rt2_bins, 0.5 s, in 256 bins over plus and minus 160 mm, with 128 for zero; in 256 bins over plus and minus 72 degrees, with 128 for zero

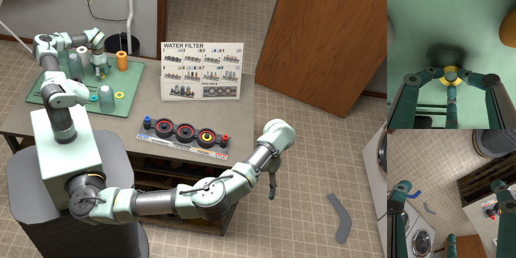R 599 -283 321, 0 0 -100, 0 100 0, 142, tips 0 -82 147, 71 41 147, -71 41 147. L 257 711 23, 0 0 -100, 100 6 0, 29, tips 0 20 147, 20 -11 147, -22 -12 147. Base. Camera 60 -722 1321, 31 55 -78, 92 -39 9

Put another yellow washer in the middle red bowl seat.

0 128 128 128 128 128 128 0 128 128 128 128 128 128 128 128 128 139 106 151 128 128 128 230 128 128 128 128 128 128 128 128 128 128 128 128
